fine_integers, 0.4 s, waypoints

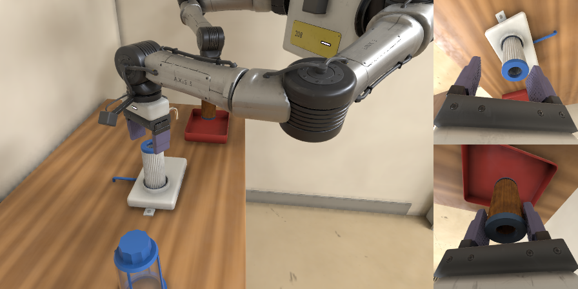R 332 -191 155, 0 0 -100, 0 -100 0, 53. L 597 127 191, 0 0 -100, 46 -89 0, 73. Base. Camera 673 683 529, -34 -77 -54, -93 38 4
33187,-19083,15494,-31414,-2,3,5344,59722,12700,19079,-30513,-7470,-28,7338,0,0,0

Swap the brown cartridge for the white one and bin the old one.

33158,-19044,15524,-31413,-4,12,4363,64552,28257,19326,-28885,-12415,34,7338,1,0,-1
